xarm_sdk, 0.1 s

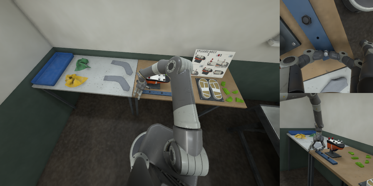R 500 418 23, 0 0 -100, -99 16 0, 10, tips 0 -19 158, 30 98 175, 0 15 159, -30 98 175. Camera 0 187 935, 44 23 -87, 45 -89 0
arm.set_servo_cartesian([500.2, 417.6, 23.1, -179.9, 0.0, -99.5])
arm.set_gripper_position(58)
arm.move_thumb(0.0, -18.6, 157.6)
arm.move_index(30.3, 98.0, 174.5)
arm.move_middle(0.0, 15.1, 159.3)
arm.move_ring(-30.3, 98.3, 174.5)

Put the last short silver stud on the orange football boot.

arm.set_servo_cartesian([499.9, 417.6, 28.9, -179.9, 0.0, -99.5])
arm.set_gripper_position(0)
arm.move_thumb(0.0, -16.0, 156.1)
arm.move_index(30.3, 109.0, 168.3)
arm.move_middle(0.0, 9.8, 156.8)
arm.move_ring(-30.3, 108.7, 168.4)
